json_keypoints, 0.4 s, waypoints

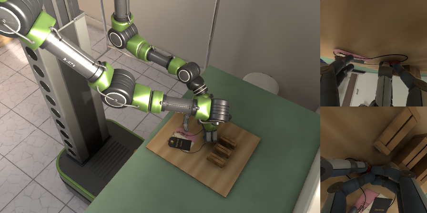R 569 98 829, 13 -9 -99, 71 -68 15, 0, tips 0 -6 128, 12 4 131, -12 -1 129. L 524 105 852, 34 -67 -66, 85 51 -8, 90, tips 0 54 146, 12 -53 147, -12 -53 147. Base. Camera 786 -572 1865, -35 52 -78, 82 58 1
{"right": {"points": [554.0, 108.5, 947.7, 561.9, 104.7, 827.6, 576.2, 91.0, 830.7], "thumb": [0.0, -5.8, 128.3], "index": [11.5, 3.6, 130.6], "middle": [-11.5, -1.4, 128.8]}, "left": {"points": [482.9, 185.4, 931.6, 570.5, 133.6, 847.6, 476.8, 77.2, 856.3], "thumb": [0.0, 53.7, 145.7], "index": [11.5, -53.1, 146.8], "middle": [-11.5, -52.9, 147.1]}, "base": [0.0, 0.0, 0.000]}

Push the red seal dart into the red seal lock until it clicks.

{"right": {"points": [553.3, 107.6, 953.7, 561.9, 104.7, 833.6, 576.3, 91.0, 836.7], "thumb": [0.0, -7.4, 128.3], "index": [11.5, 4.6, 130.5], "middle": [-11.5, -0.2, 128.5]}, "left": {"points": [483.6, 184.6, 926.4, 567.8, 131.6, 840.5, 476.3, 76.9, 851.4], "thumb": [0.0, 50.5, 147.2], "index": [11.5, -52.6, 146.7], "middle": [-11.5, -52.4, 146.9]}, "base": [0.7, 0.5, 0.000]}
